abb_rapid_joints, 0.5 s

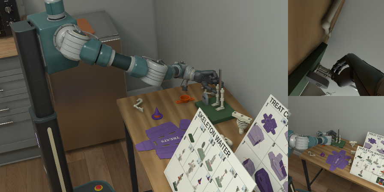R joints 60 22 -90 59 -8 -97 32, 652 -306 911, -13 -98 -17, 99 -14 1, 5, tips 14 34 124, 25 53 126, 6 54 125, -10 43 56, -22 42 51. Torso joints 756. Base. Camera -353 -1643 1903, 36 78 -51, 88 -47 -8
MoveAbsJ [60.0,22.5,-90.3,59.0,-7.6,-97.0,32.0], vmax, fine, tool0;
g_MoveTo 4.7;
Set_thumb [14.3,33.6,124.4];
Set_index [24.6,52.8,125.7];
Set_middle [6.0,53.7,125.2];
Set_ring [-9.9,42.7,55.8];
Set_little [-21.9,42.0,50.9];
Set_torso [756.4];
Set_base [0.0,0.0,0.0];

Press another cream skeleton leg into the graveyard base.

MoveAbsJ [59.7,22.5,-90.4,58.9,-7.5,-96.9,32.1], vmax, fine, tool0;
g_MoveTo 0.0;
Set_thumb [14.5,32.5,124.4];
Set_index [24.4,54.1,125.8];
Set_middle [5.8,54.8,125.2];
Set_ring [-9.9,42.9,55.4];
Set_little [-21.6,42.1,51.0];
Set_base [0.0,-0.1,0.0];
